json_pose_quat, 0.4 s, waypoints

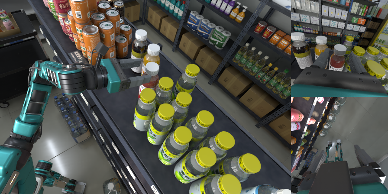R 483 -226 1235, 0 0 -100, 0 -100 0, 94. L 512 384 1583, 81 56 -18, 57 -82 0, 64. Camera 538 9 1980, 0 57 -82, 98 15 11
{"right": {"position": [0.483, -0.226, 1.235], "rotation": [0.000, -1.000, 0.000, 0.000], "gripper": 0.094}, "left": {"position": [0.512, 0.384, 1.583], "rotation": [0.190, -0.732, -0.228, -0.612], "gripper": 0.064}}

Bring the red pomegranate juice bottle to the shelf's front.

{"left": {"position": [0.542, 0.406, 1.582], "rotation": [0.190, -0.732, -0.228, -0.614]}}
